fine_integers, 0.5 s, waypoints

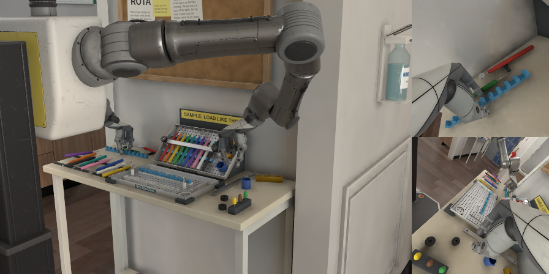R 472 -271 118, -1 0 -100, -1 100 0, 8, tips 16 33 134, 17 67 136, 7 47 81, -11 44 71. L 622 355 19, 5 1 -100, -100 -5 -5, 12, tips 15 -31 134, 16 -71 135, 7 -47 80, -11 -43 71. Camera -645 -1021 545, 77 59 -25, 60 -80 -1
47183,-27057,11773,137,-31359,-24,784,1567,3314,13433,1695,6745,13551,666,4692,8068,-1063,4391,7140,62215,35534,1909,-22511,21369,-479,1204,1527,-3062,13422,1633,-7081,13535,714,-4693,7992,-1097,-4338,7132

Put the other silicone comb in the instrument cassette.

47172,-27052,11779,144,-31359,-33,786,1550,3353,13385,1679,6798,13560,648,4675,8029,-1063,4398,7140,62235,35546,1868,-22507,21354,-490,409,1627,-3562,13422,1687,-6462,13540,708,-4702,8013,-1096,-4337,7141
